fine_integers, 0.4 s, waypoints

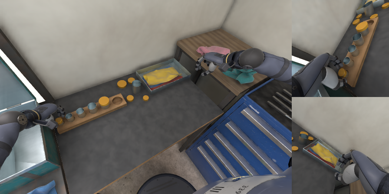R 559 -252 214, 21 4 -98, 96 19 21, 23, tips 15 28 125, 24 66 126, 6 65 125, -10 40 66, -21 39 60. L 571 453 59, 4 1 -100, -92 40 -3, 38, tips 15 -20 125, 23 -73 125, 6 -74 125, -10 -40 65, -22 -39 59. Base. Camera 170 213 665, 55 -26 -80, -33 -94 8
55946,-25208,21358,19023,23170,2467,2251,1502,2789,12454,2403,6581,12580,625,6499,12512,-1022,4032,6602,-2112,3865,5976,57073,45338,5948,-17033,25938,-161,3837,1476,-2007,12457,2330,-7331,12546,579,-7358,12548,-991,-4018,6544,-2175,-3944,5896,0,0,0

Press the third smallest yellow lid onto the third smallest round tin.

55931,-25221,21359,19008,23169,2497,2267,1456,2737,12415,2403,6575,12581,627,6494,12515,-1027,4038,6593,-2080,3856,5984,57150,44789,8262,-17036,25937,-156,3834,1480,-2018,12458,2326,-7399,12541,541,-7355,12544,-1000,-3988,6503,-2115,-3924,5825,0,0,-1
